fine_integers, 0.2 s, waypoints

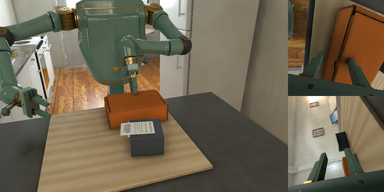R 531 -346 116, 72 69 -12, -8 -8 -99, 40. L 416 22 96, 34 1 -94, 94 0 34, 55. Base. Camera 1361 -189 509, -88 24 -42, 28 96 -3
53095,-34592,11616,-15868,6721,-6020,4008,41591,2237,9612,20362,20361,3639,5531,0,0,0

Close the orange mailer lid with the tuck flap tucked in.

53076,-34569,11583,-15866,6723,-6017,4008,41412,2202,8371,20381,20380,3612,5504,1,-7,-3
